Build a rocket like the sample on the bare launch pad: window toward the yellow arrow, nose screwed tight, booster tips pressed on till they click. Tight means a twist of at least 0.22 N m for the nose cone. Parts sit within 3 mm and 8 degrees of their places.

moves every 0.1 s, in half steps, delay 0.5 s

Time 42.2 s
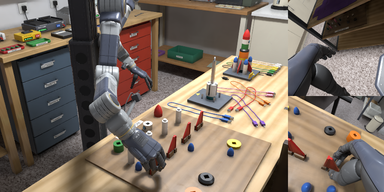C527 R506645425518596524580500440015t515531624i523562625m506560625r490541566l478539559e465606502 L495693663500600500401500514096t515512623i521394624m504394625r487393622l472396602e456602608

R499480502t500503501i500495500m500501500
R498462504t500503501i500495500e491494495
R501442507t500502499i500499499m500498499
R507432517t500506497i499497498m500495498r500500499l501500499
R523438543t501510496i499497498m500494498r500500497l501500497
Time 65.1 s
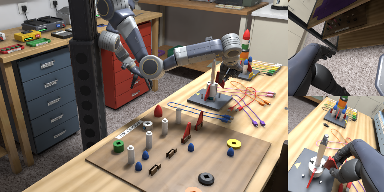C527 R584625538479596520568500574001t515537624i523552625m506553625r490543556l478542551e508601513 L495693663500600500401500514096t515512623i521394624m504394625r487393622l472396602e456602608

hold
Ri499496499
hold
R498498504
R497500505500500496500
R496502507500498491500
R497504505498498490500
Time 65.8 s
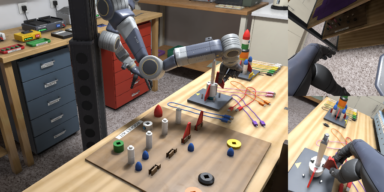C527 R584626538479596520568500574001t515537624i523552625m506553625r490543556l478542551e508601513 L495693663500600500401500514096t515512623i521394624m504394625r487393622l472396602e456602608

R499502506498498490500
R499504506499500493500
R498504504
hold
hold
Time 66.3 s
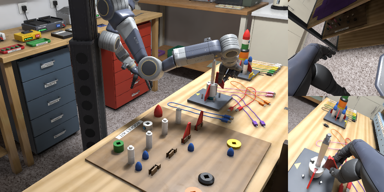C527 R584626539481596520567498574001t515537624i523553626m506553625r490543556l478542551e506602514 L495693663500600500401500514096t515512623i521394624m504394625r487393622l472396602e456602608

hold
hold
hold
hold
R497500501
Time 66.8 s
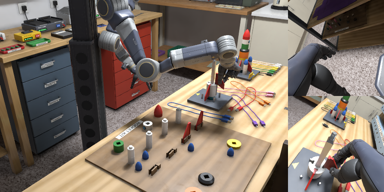C527 R584627540486597519567495574001t515537624i523553626m506553625r490543556l478542551e504604514 L495693663500600500401500514096t515512623i521394624m504394625r487393622l472396602e456602608

R496502503
R496502503
R499502502
R499502502
hold
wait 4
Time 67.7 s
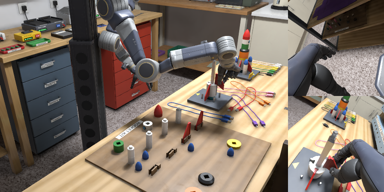C527 R584628540486597519567495574001t515537624i523553626m506553625r490543556l478542551e504604515 L495693663500600500401500514096t515512623i521394624m504394625r487393622l472396602e456602608

R498506499505498498500
R499516497510496498500
R500528500508496497500
R499534502
R497538501
R497538501500500500500
R499532502
